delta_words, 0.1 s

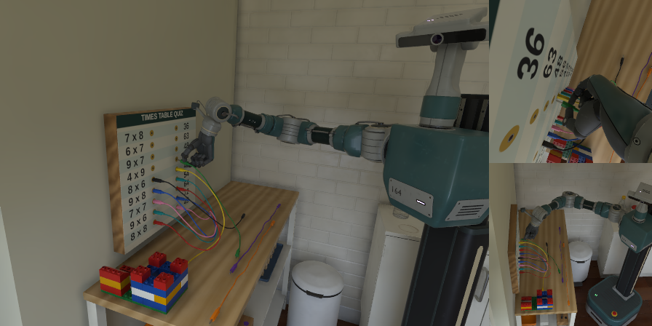R -193 264 927, -64 63 -44, 24 71 67, 0, tips 18 35 107, 19 55 108, 6 45 65, -10 42 58, -22 41 53. Base. Camera 511, 1 26 97, 100 -5 0

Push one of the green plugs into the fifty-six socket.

R left 4 up 1 away 1 tipaway 0 open 1t500503499i501496498m500500500r500500500l500500499 B500500500
